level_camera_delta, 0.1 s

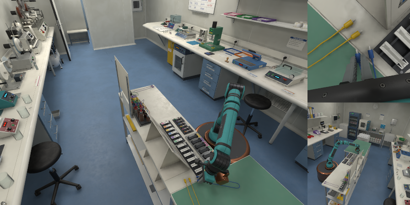R 274 953 515, -29 96 5, 16 0 99, 10. Camera 981, 0 59 81, 100 1 0

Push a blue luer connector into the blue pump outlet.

R505446502498513494490
